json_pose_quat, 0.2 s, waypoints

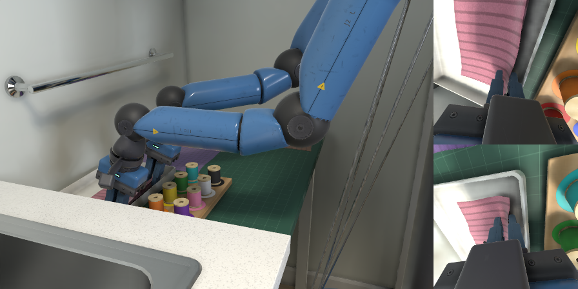R 591 57 26, 34 -3 -94, -94 8 -34, 13. L 604 223 25, 34 -3 -94, -94 8 -34, 13. Base. Camera 180 846 437, 26 -90 -35, -96 -27 -3
{"right": {"position": [0.591, 0.057, 0.026], "rotation": [0.115, -0.665, 0.727, -0.127], "gripper": 0.013}, "left": {"position": [0.604, 0.223, 0.025], "rotation": [0.117, -0.666, 0.725, -0.128], "gripper": 0.013}, "base": [0.000, 0.000, 0.000]}

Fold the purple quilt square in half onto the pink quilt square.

{"right": {"position": [0.590, 0.057, 0.037], "rotation": [0.117, -0.664, 0.727, -0.129]}, "left": {"position": [0.603, 0.222, 0.037], "rotation": [0.121, -0.665, 0.725, -0.130]}, "base": [0.000, -0.001, 0.000]}
